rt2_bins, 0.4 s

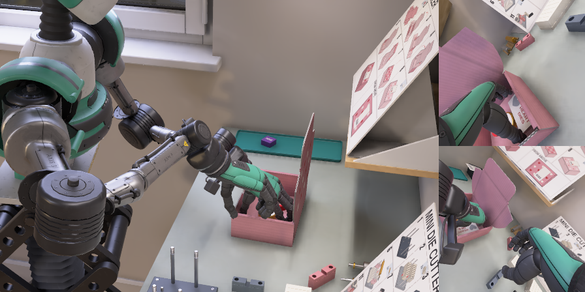R 422 -150 974, 9 3 -100, 96 26 9, 40, tips 14 19 124, 21 74 125, 4 75 125, -13 75 122, -27 77 109. L 473 24 832, 9 25 -96, -94 35 0, 91, tips 15 6 125, 21 -99 126, 4 -101 125, -12 -101 122, -27 -98 106. Base. Camera 369 -1211 1704, 0 88 -48, 100 2 2

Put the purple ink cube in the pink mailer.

0 128 128 128 128 128 128 148 128 128 128 128 128 128 128 128 128 128 128 128 128 128 128 128 135 172 128 128 128 12 128 128 128 128 128 128 128 128 128 128 128 128 128 128 128 128 128 128
